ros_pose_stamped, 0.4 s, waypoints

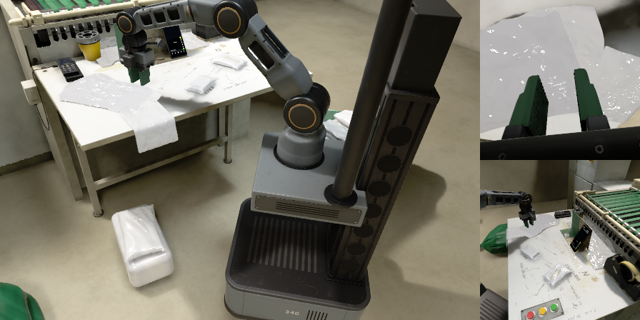R 606 -120 811, 0 1 -100, -96 29 0, 30. Camera 118 931 1376, 10 -77 -62, -99 -17 4
pose: {position: {x: 0.6060, y: -0.1199, z: 0.8109}, orientation: {x: -0.594, y: 0.804, z: 0.003, w: 0.003}}
gripper: {position: 0.0299}

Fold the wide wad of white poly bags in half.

pose: {position: {x: 0.6226, y: -0.1199, z: 0.7583}, orientation: {x: -0.590, y: 0.807, z: 0.003, w: 0.003}}
